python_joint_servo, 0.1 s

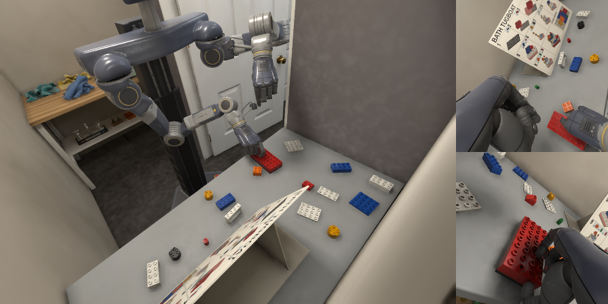R joints -87 28 39 91 -57 -82 50, 429 83 13, 19 -4 -98, 96 -19 20, 25, tips 16 19 106, 17 74 104, 6 45 63, -10 43 56, -22 41 51. L joints 50 97 -65 107 96 -76 15, 443 102 261, -1 0 -100, -69 72 1, 0, tips 21 -44 80, 17 -48 125, 6 -43 75, -10 -41 66, -23 -38 59. Torso joints 566. Base. Camera 876 -397 651, -59 45 -67, 69 72 -13
right.servo_j([-1.514, 0.482, 0.688, 1.595, -0.990, -1.423, 0.870])
right.gripper.move(0.025)
right.move_thumb(0.016, 0.019, 0.106)
right.move_index(0.017, 0.074, 0.104)
right.move_middle(0.006, 0.045, 0.063)
right.move_ring(-0.010, 0.043, 0.056)
right.move_little(-0.022, 0.041, 0.051)
left.servo_j([0.871, 1.700, -1.138, 1.874, 1.672, -1.320, 0.270])
left.gripper.move(0.000)
left.move_thumb(0.021, -0.044, 0.080)
left.move_index(0.017, -0.048, 0.125)
left.move_middle(0.006, -0.043, 0.075)
left.move_ring(-0.010, -0.041, 0.066)
left.move_little(-0.023, -0.038, 0.059)
torso.move(0.566)
base.move(0.000, 0.000, 0.000)

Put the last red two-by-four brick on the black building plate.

right.servo_j([-1.513, 0.483, 0.689, 1.592, -0.989, -1.421, 0.868])
right.gripper.move(0.031)
right.move_thumb(0.015, 0.015, 0.109)
right.move_index(0.016, 0.078, 0.110)
right.move_middle(0.006, 0.045, 0.062)
right.move_little(-0.021, 0.041, 0.052)
left.servo_j([0.870, 1.699, -1.140, 1.873, 1.671, -1.319, 0.269])
left.move_thumb(0.022, -0.045, 0.081)
left.move_ring(-0.010, -0.040, 0.066)
